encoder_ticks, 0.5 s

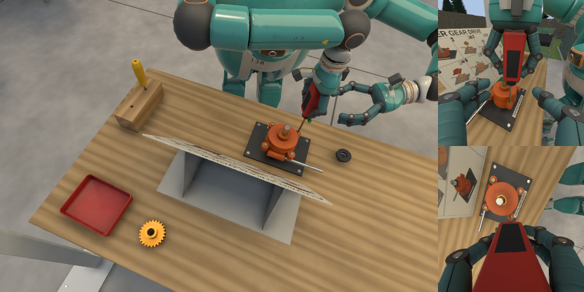R joints 119 33 -75 97 105 -87 -89, 397 66 198, 0 5 -100, -100 1 0, 35, tips 0 -27 145, 12 26 146, -12 26 146. L joints 38 77 -19 116 -38 55 -159, 400 144 202, -1 -95 -31, -100 1 0, 70, tips 0 44 145, 12 -42 146, -12 -43 147. Torso joints 444. Base. Camera 821 -228 727, -50 5 -87, 4 100 3
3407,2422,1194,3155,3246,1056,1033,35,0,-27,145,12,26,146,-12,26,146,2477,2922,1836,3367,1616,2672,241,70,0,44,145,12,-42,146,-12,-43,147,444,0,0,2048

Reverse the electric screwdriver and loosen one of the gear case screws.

3406,2421,1192,3154,3246,1053,1031,21,0,5,131,12,1,138,-12,2,138,2480,2924,1839,3368,1617,2673,242,70,0,44,145,12,-42,146,-12,-43,147,443,0,0,2048
